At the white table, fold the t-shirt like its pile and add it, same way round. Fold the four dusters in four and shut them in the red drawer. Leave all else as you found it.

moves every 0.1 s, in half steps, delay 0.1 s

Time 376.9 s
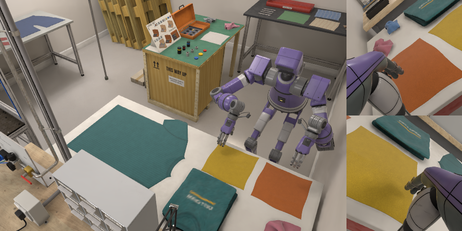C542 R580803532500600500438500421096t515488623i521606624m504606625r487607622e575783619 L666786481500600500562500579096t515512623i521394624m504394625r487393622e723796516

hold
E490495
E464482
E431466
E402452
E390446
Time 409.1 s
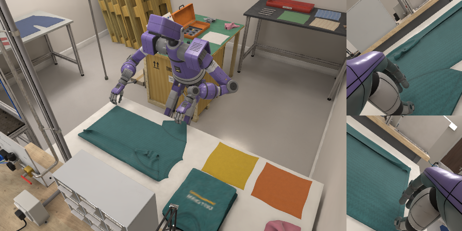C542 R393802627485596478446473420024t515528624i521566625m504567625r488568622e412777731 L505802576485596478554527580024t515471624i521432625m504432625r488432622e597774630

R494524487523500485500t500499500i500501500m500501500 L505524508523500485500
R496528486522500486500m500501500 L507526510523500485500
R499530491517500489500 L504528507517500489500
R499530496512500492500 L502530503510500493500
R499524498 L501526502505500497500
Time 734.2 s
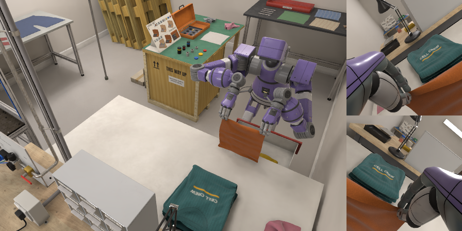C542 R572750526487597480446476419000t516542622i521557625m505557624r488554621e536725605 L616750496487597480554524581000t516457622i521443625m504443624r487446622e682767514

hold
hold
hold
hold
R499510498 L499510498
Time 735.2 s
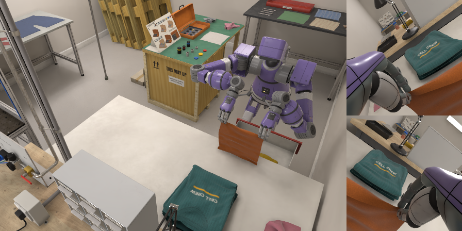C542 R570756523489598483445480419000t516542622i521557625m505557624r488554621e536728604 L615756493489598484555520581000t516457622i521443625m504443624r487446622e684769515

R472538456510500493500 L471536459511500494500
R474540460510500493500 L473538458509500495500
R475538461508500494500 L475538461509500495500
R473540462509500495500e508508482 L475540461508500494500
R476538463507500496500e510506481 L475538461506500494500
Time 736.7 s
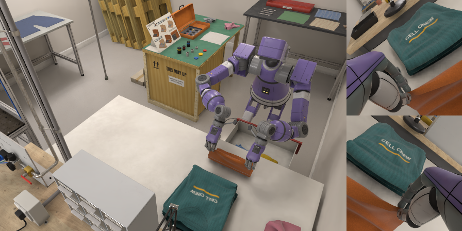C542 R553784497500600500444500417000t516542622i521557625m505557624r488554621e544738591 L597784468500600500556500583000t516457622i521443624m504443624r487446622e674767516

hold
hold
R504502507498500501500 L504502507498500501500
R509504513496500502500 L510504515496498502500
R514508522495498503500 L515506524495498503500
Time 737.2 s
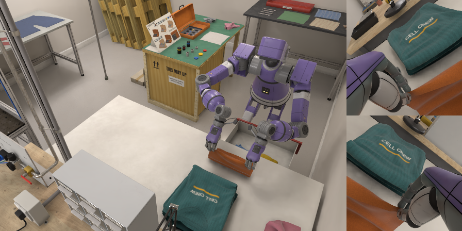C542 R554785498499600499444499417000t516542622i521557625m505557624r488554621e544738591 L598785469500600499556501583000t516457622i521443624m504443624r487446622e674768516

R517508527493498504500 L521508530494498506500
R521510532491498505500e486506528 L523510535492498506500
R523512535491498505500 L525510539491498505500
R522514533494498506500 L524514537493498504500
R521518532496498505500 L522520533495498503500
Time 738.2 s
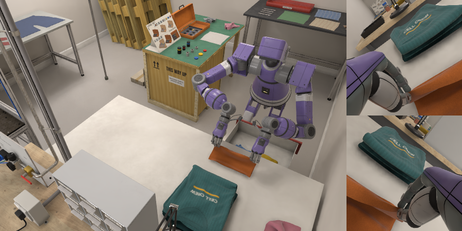C542 R564794514493599489448487416000t516542622i521557625m505557624r488554621e540745604 L609794486493599489553513584000t516457622i521443625m504443624r487446622e692781526

R516536525505500497500 L519534526505500497500
R516536521507500496500e501508506 L515534524507500496500
R515538519511500494500 L513538520511500494500
R509536513510500493500 L509538513511500494500
R504536507510500493500 L506538506510500493500
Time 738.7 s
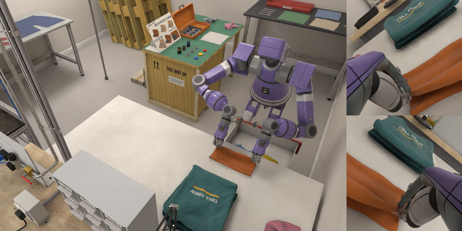C542 R568805520498600496448495415000t516542622i521557625m505557624r488554621e540749606 L614805493497600496552505585000t516457622i521443624m504443624r487446622e697784531

R499528498507500496500 L499526498508500494500
R497520495505500497500 L495520496505500497500
R498510496
hold
R500500500 L500500500
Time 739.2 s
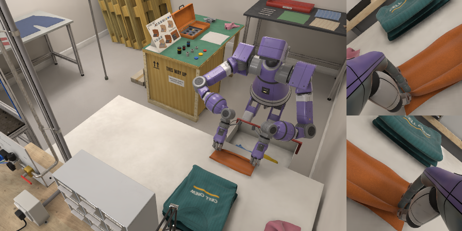C542 R568809520500600500448500415000t516542622i521557625m505557624r488554621e541750605 L614809492500600500552500585000t516457622i521443624m504443624r487446622e696785531

hold
hold
R502500504 L504500503
R505500509 L506500506
R506500511 L506500508
R505502509 L506502511
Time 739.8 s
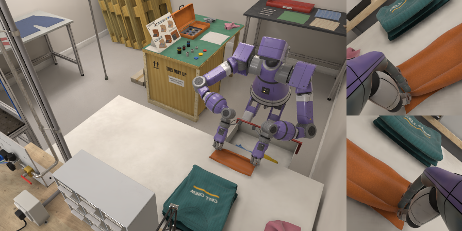C542 R569809521500600500448500415000t516542622i521557625m505557624r488554621e541751606 L614809493500600500552500585000t516457622i521443624m504443624r487446622e697785532

R505502509 L506502511
R506500508 L505500509
R506500508t500506498i500494498m500499500r500502500 L506500506t500495498i500505498m500501499r500498500
R504500507t499497500i500500499m499502500r500505500 L506500506t499504501i499500500m500498500r500495500
R503502505t499486502i500509500m499509501r500509500 L503500505t499515502i500491501m500491501r500488500
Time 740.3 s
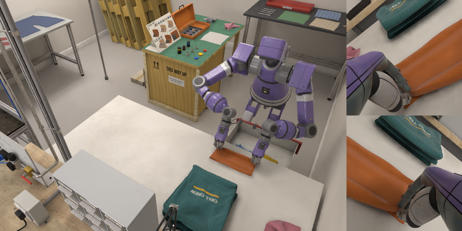C542 R570809523500600500447500415001t516542622i521557625m504558624r488556621e541751607 L616809496500600500552500585000t516458622i521443624m504442624r487444622e699786533

R505500504t499484502i500510501m500510501r500509500 L503500505t499517502i500490501m500490501r500489500
Rm500507501r500509500 Lm500493501r500492500
R501498502t500497500i500501500m500501500r500504500 L501498502t500503500i500499500m500499500r500498500
R501484502498498501500t500498500i500502500m500501500r500504500 L501484502t500502500i500498500m500499500r500498500
R502468504498496501500e490480503 L502468504498500501500m500498500r500498500
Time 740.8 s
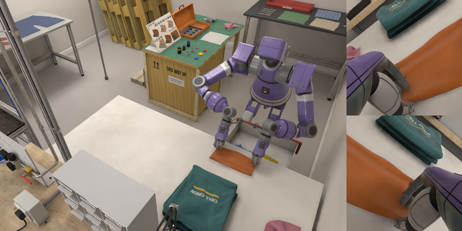C542 R571808524500600499448499415024t515527624i521566625m504567625r488567621e541751608 L616808496500600500552500585025t515473624i521434625m504433625r487433622e699786533

R502454504496492502500t500496500i500504500m500503500r500504500e487472505 L504454503495502503500t500503500i500497500m500497500r500496500
R502448504493488504500 L504446500493502504500i500498500
R503450501493478504500m500502500 L509446486493502504500
R505460497492470502500 L514454475495502503500e512480476
R508466494492466502500 L519460460493502504500
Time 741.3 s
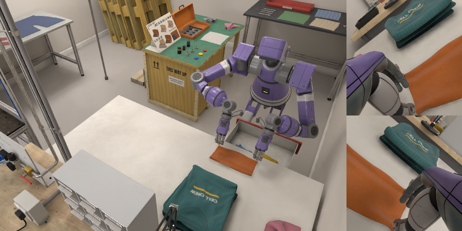C542 R572797525498600494460494409031t515524624i521570625m504570625r488571621e538745610 L618796495497600495554506584030t515476624i521430625m504430625r487429622e699784530

R509470495492464502500 L524464448494502506500
R511478494492464502500 L527472445494504506500
R511484492494466501500 L526478443493504504500
R512494489498466501500 L524484444495502503500
R512498484500464500500t500499500i500501500m500501500r500501500e495478496 L522488443495500503500
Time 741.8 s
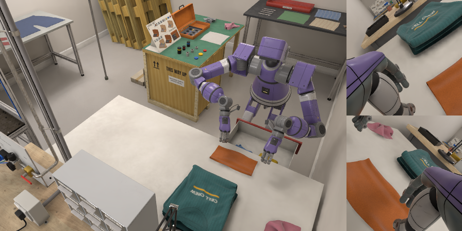C542 R575790522499599487492487401031t515524624i521570625m504570625r488571621e535741616 L624788481493599489555513582030t515476624i521430625m504430625r487429622e706778525

R514500479502464499500 L520492444495500503500
R514500475504464500500t500498500i500501500m500502500r500501500 L519494442495500503500
R514500472505466502500i500501500m500501500 L518494440
R515500469504466500500i500501500m500501500r500501500 L515494440497500504500
R516500466504464500500i500501500 L514494442496500505500
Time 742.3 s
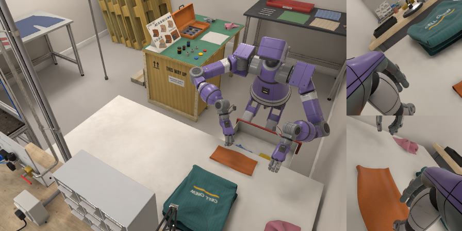C542 R579790516502600491525491404035t515522624i521571625m504572625r488572621e535736610 L629786465491599486555517582030t515476624i521430625m504430625r487429622e709774522

R514498467503464501500t500499500i500501500m500501500r500501500 L513498448495498503500
R514500472504464503500i500501500r500501500 L510498451495498503500
R514502475504466503500t500498500i500501500m500502500r500502500 L508500455
R514504475504464503500i500501500m500501500r500501500 L508500455496500502500
R515508476504464503500i500502500m500501500r500501500e523506458 L505500459496500502500
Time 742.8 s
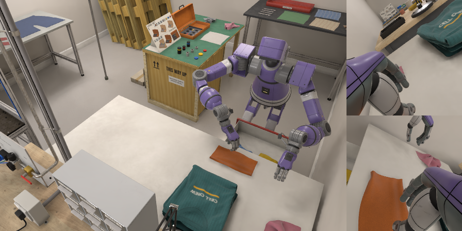C542 R583791508503600496558495419038t515520624i521573625m504574626r487574621e540735597 L632785450488598482554522581030t515476624i521430625m504430625r487429622e708770519

R515512476502464504500i500501500m500501500r500501500e526506456 L504500461496500502500
R513514477502464504500t500499500i500501500 L503500464496500502500
R513514477502466504500r500501500 L503500467496500502500
R512514480502470504500t500499500i500501500m500501500 L501502472496500502500
R509510486502478504500 L500500479
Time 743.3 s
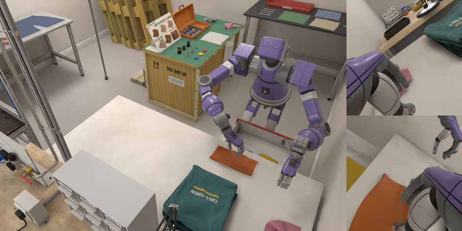C542 R586794502501600499579498439040t515519624i521574625m504574626r487575621e547737587 L633785441487597480554524581030t515476624i521430625m504430625r487429622e706769517

R507508492504484503500 L502500487498500501500
hold
R499502498500498500500 L501500497
hold
hold
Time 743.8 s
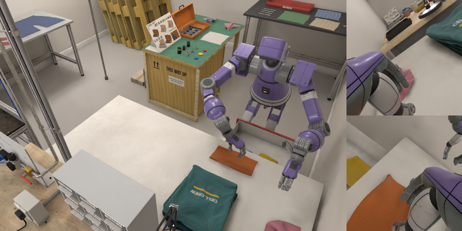C542 R587795500500600500585500447041t515519624i521575625m504575626r487575621e551739582 L633785438486597479554526580030t515476624i521430625m504430625r487429622e705768516

R500504500t500498501i500501500m500501500r500501500
R501510502t500497501i500502500m500502500r500503500
R502518504t500497500i500503500m500503500r500503500
R502524504i500502500
R500528504500498500500t500497500i500503500m500503500r500503500
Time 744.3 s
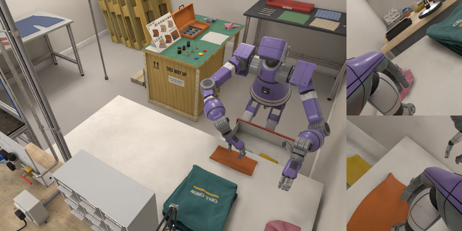C542 R587798501500600500585500447047t515516625i521577625m504578626r487578621e551740582 L633785438486597479554526580030t515476624i521430625m504430625r487429622e705768516

R500530504i500502500r500502500
R501530502t500495500i500505500m500504500r500505500
R501530502t501498500i500502500m500502500r500502500
R501530502t501497500i500503500m500503500r500503500
R500530500
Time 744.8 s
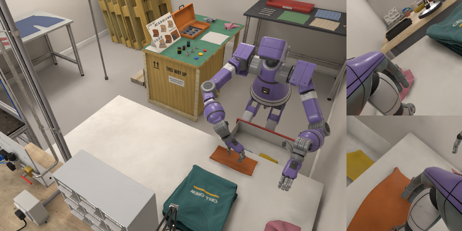C542 R587807502500600500585500448055t515512625i521582626m504582626r487582621e553745583 L633785438486597479554526580030t515476624i521430625m504430625r487429622e705768516

R500528500e505508497
R500526500t500499500
R500520500
R500514500
hold
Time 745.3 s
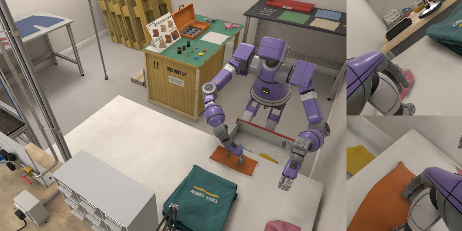C542 R587812502501600500585499448058t515510625i521583626m504583625r487584621e554747582 L633785438486597479554526580030t515476624i521430625m504430625r487429622e705768516

Rm500501500
Rt499501500
hold
Rt499503500i500498500m500499500r500498500
Rt500504500r500494500
Rt500511499i500494500m500497500
Rt500518498i500491499m500495499
Rt501518498i500490499m500494500r500497500
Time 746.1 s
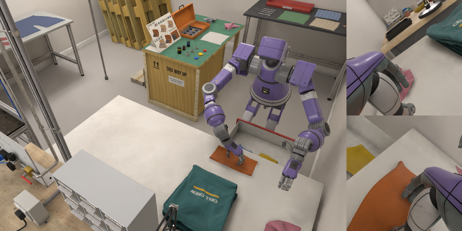C542 R587812502500600500585500448055t515511624i521581626m504582625r487579621e554747582 L633785438486597479554526580030t515476624i521430625m504430625r487429622e705768516

Rt501514498i500490499m500493500r500495500
Rt500507499m500494500r500493500
R499508503t500501500m500495500r500493500
Rt499498501r500494500
Rt500497501r500497500
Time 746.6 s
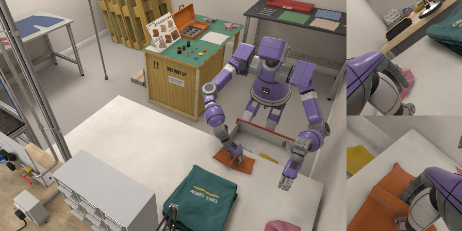C542 R588812501501600500585499448027t516529622i521570624m504572624r487570622e554748582 L633785438486597479554526580030t515476624i521430625m504430625r487429622e705768516

Rt499495502i500501501m500500501r500501500
Rt499492502i500502501m500500501r500504500
Rt499491502m500500501
Rt500497501r500498500
Rt500505500i500497500m500499500r500495500
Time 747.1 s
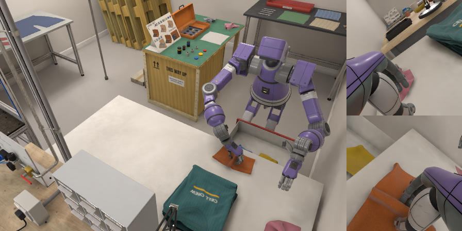C542 R588812501501600500585499448029t515526624i521570625m504572625r487571622e554747582 L633785438486597479554526580030t515476624i521430625m504430625r487429622e705768516

Rt501511498i500494499m500497499
Rt501514496i500492498m500496499r500497500
Rt501514496i500492498m500495499r500498500
Rr500498500
Rt500503499r500498500
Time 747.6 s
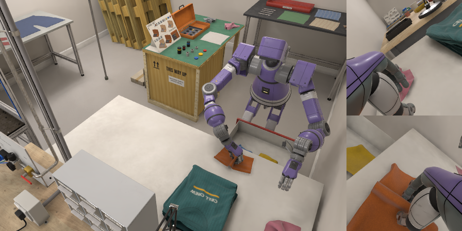C542 R588812501501600500585499448009t516541620i521562623m504567624r487565622e554748582 L633785438486597479554526580030t515476624i521430625m504430625r487429622e705768516

Rt500503500i500496500m500498501r500498500
Rm500498500r500498500
Rt500504499i499496499m500498500r500498500
Rt500505498i499495499m500497500r500497500
hold
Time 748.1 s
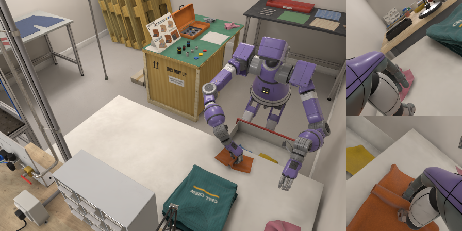C542 R588812501501600500585499448005t516542621i521560624m504564624r487562622e554748582 L633785438486597479554526580030t515476624i521430625m504430625r487429622e705768516

Ri500495499r500498500
Rt501506499i500495499m500498500r500498500
hold
Rt501507498i500494499m500498500
Ri500493498m500497499r500498500
Rt501508497
Rm500497499
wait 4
R498496501
R498482501
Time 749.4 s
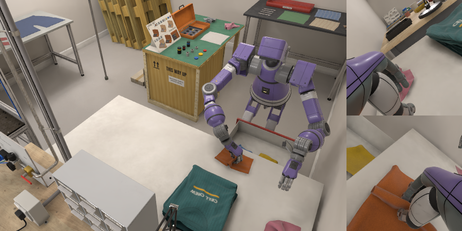C542 R588812502501600500585499448003t516542622i521560624m504561624r487558622e554747582 L633785438486597479554526580030t515476624i521430625m504430625r487429622e705768516

R498460501r500499500
R501442502i500493498
R504434503m500498500
R506430506e482458505
R512428510501500502500i499493498
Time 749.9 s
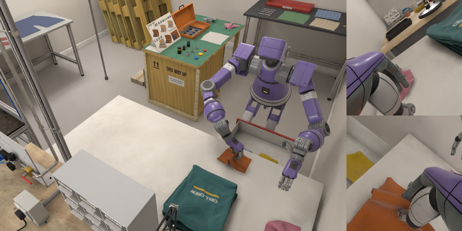C542 R588801502500600500585500448002t516543622i521559624m504560624r487557622e551742583 L633785438486597479554526580030t515476624i521430625m504430625r487429622e705768516

R517430514502500504500t500508497r500499500
R524432519503500505500t500509497i499492498m500498499
R531436524505500504500
R536458529505502504500
R539480534505502504500t501510496m501497499r500499500e493472504
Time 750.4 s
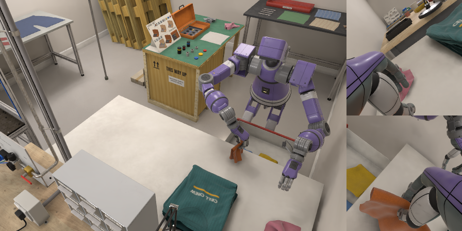C542 R593782506497600502585504448002t516543622i521559625m504559624r487556622e547731585 L633785438486597479554526580030t515476624i521430625m504430625r487429622e705768516

R547494541506500506500
R549500544504500507500i500491497
R553502549504502507500
R555500552505502504500
R556502554505500504500e503482496
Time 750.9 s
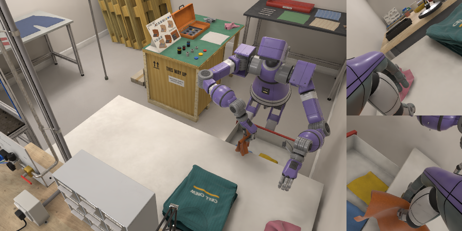C542 R607780519490599506584511446001t516542622i521559625m505558624r487556622e546725586 L633785438486597479554526580030t515476624i521430625m504430625r487429622e705768516

R554504550506500506500
R553506549506502506500
R552510547506502506500
R552516547504500507500
R551524545506500506500
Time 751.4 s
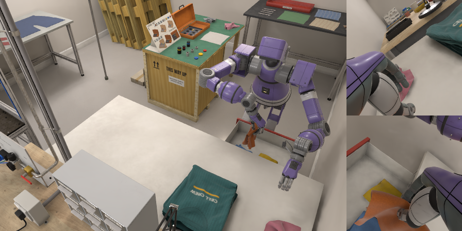C542 R621782532484598510582519446001t516542622i521559625m505558624r487556622e549722582 L633785438486597479554526580030t515476624i521430625m504430625r487429622e705768516

R550532543506502506500e527502470
R548536542506502508500
R546536539505500509500
R545538537505500509500
R544542535507500510500
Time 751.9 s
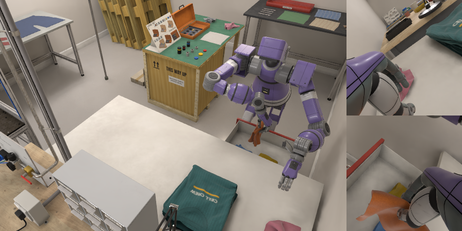C542 R633790543478596515580526446001t516542622i521559625m505558624r487556622e555723575 L633785438486597479554526580030t515476624i521430625m504430625r487429622e705768516

R541546535508500511500
R539548531508500511500 L500500500
R534546525506500511500
R526538518504500507500
R518528513505500504500
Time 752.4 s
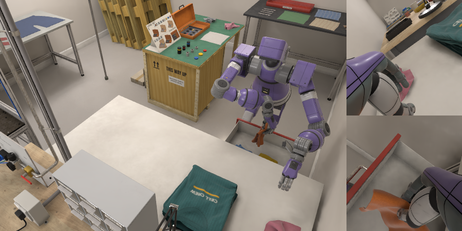C542 R644803552468592522577539449001t516542622i521559625m505558624r487556622e569731565 L633785438486597479554525580030t515476624i521430625m504430625r487429622e705768516

R508514507
hold
hold
R500498500498500501500
hold
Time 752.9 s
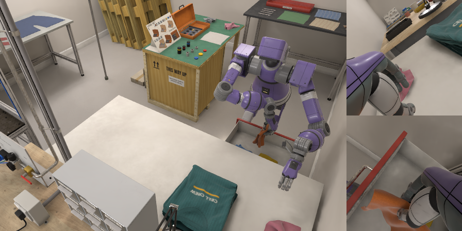C542 R646805554467591523576540449001t516542622i521559625m505558624r487556622e571733564 L633785438486597479554526580030t515476624i521430625m504430625r487429622e705768516

R500500500
hold
hold
hold
hold
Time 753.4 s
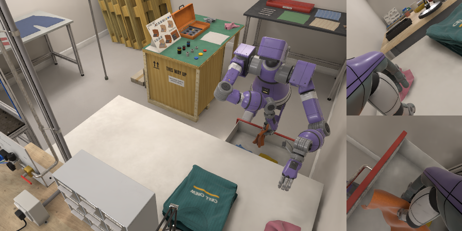C542 R646805553466591522576540449001t516542622i521559625m505558624r487556622e571733564 L633785438486597479554526580030t515476624i521430625m504430625r487429622e705768516

hold
hold
hold
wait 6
R499508503502500504500
R500520504506500506500
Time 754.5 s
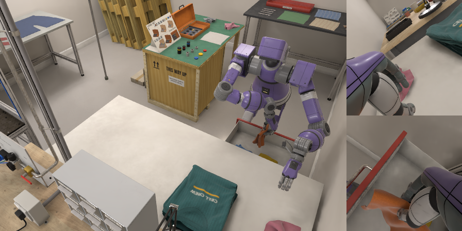C542 R646805553466591522576540449001t516542622i521559625m505558624r487556622e571733564 L633785438486597479554526580030t515476624i521430625m504430625r487429622e705768516

R501532506508500511500e523524492
R501538506510500515500e527540495
R502540504511500517500e530548497
R505540502509500518500e535552497
R513536495507500512500e534550500
